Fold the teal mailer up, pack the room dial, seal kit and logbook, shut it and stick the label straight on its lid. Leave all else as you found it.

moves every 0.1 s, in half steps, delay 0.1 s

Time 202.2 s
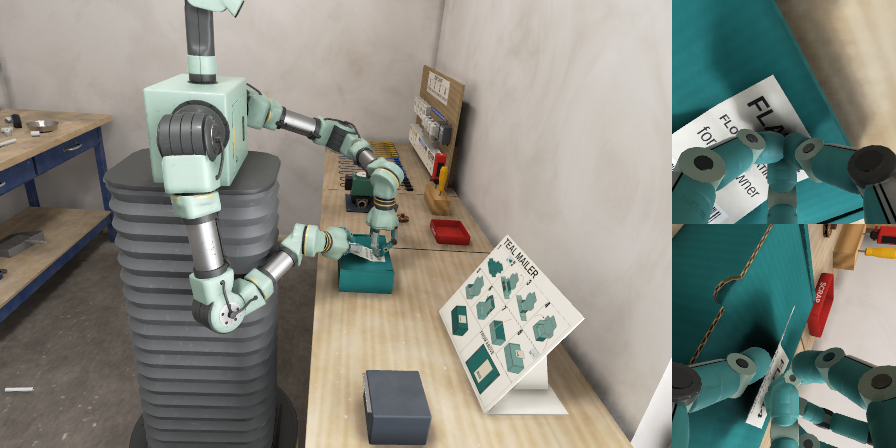C525 R522653545557540572557418501015t500482647i512507646m488508646e445648451 L543659546500600500600500501000t500506646i506497646m495496646e508587606

R468492501
R471496502
R476498501501498502500t500503498
R476498501 L495528506
hold
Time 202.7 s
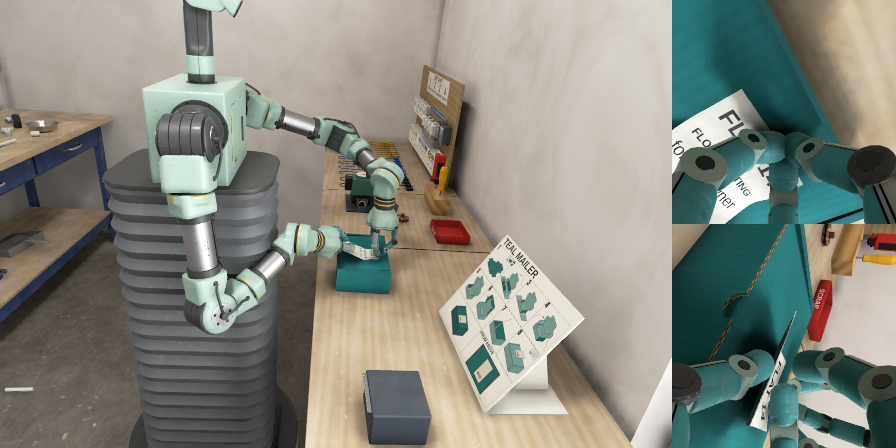C525 R517653545556540573557418501014t500485646i512507646m487508647e441649450 L543659545501600500600499501000t500507646i505498646m495497646e508587605

Rt500502499
hold
Rt500501500
Lt500495498i492504497m508505497
Lt500497499i495503498m505504498
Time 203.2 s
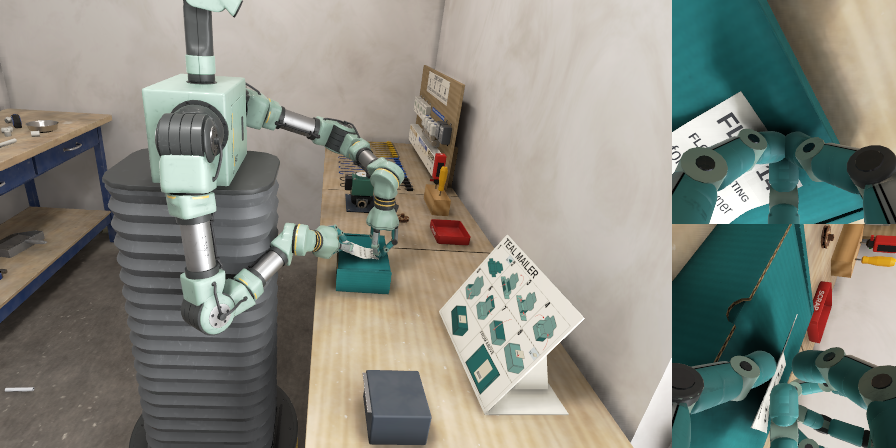C525 R516653545556539573557418501013t500486646i512507646m487508647e440649450 L543659545501600500600499501000t500507646i505498646m495497646e508587605

R496498501 Lt500498499m504504498
R503500500t500500501 Li496503498m504504498
R510502500t500503501i496498500m505497500 Lm503503498
R513502500 Lt500498499m503503498
Rt500505500i496497500 Li497503498
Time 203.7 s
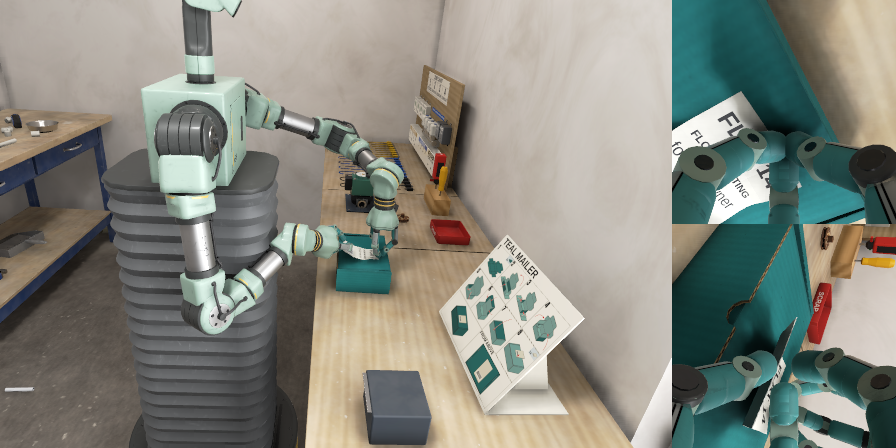C525 R516653545555539573557418501010t500487647i511507647m489507647e440649450 L543659545501600500600499501000t500508646i506498646m495497646e508587605

Rt500505500i496497500m505497500 Lt500495497i492506495m507506495
Rt500505500i496497500m505497500 Lt500497498i494505497m505505497
Rt500505500i499500500m501499500 Lt500493496i490508494m509508494
Rt500504498i496497497m505497497 Lt500492495i489508492m511509492
R501500502t500508495i490494493m511493492 Lt500498499i496504498m503505498
